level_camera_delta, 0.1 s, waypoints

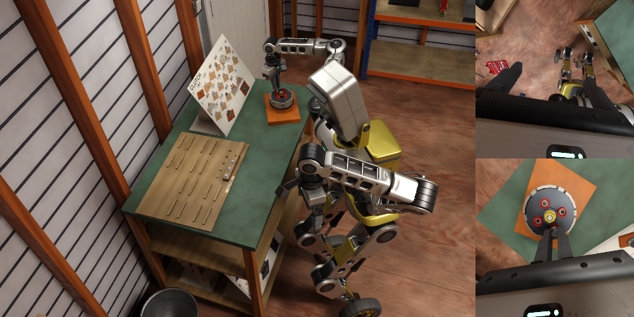R 42 1389 1658, 6 99 -12, -73 -3 -68, 11. L 93 1060 737, 0 100 0, -24 0 97, 110. Base. Camera 1527, -7 75 66, 100 10 0

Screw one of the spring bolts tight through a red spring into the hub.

R499505500501500499496 L500500500 B500500500
